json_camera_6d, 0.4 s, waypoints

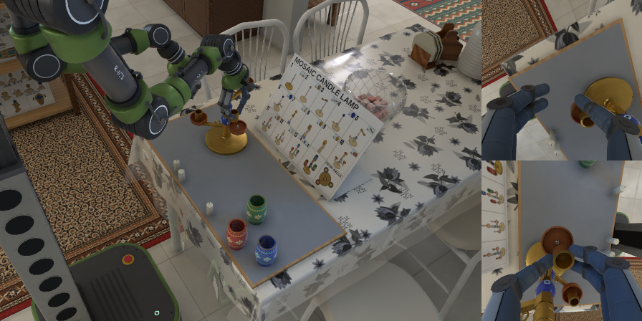R -19 -150 1423, -4 82 57, -73 37 -58, 18, tips 0 -18 145, 12 18 146, -12 16 146. L -195 -223 1555, -4 69 72, 100 1 4, 35, tips 0 27 145, 12 -25 147, -12 -26 147. Base. Camera 1892, 3 -69 -72
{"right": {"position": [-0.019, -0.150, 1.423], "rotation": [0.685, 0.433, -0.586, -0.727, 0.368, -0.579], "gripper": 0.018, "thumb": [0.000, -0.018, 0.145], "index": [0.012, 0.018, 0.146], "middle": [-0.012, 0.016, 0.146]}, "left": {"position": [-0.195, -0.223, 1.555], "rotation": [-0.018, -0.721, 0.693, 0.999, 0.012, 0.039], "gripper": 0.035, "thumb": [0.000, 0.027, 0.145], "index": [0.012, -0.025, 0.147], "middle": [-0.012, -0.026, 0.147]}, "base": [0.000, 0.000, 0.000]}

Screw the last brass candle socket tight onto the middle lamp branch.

{"right": {"position": [-0.006, -0.156, 1.430], "rotation": [0.685, 0.433, -0.586, -0.727, 0.368, -0.579], "gripper": 0.003, "thumb": [0.000, -0.005, 0.140], "index": [0.012, 0.007, 0.142], "middle": [-0.012, 0.006, 0.142]}, "left": {"position": [-0.183, -0.229, 1.562], "rotation": [-0.018, -0.721, 0.693, 0.999, 0.012, 0.039], "gripper": 0.035, "thumb": [0.000, 0.027, 0.145], "index": [0.012, -0.025, 0.147], "middle": [-0.012, -0.026, 0.147]}, "base": [-0.013, -0.001, 0.000]}
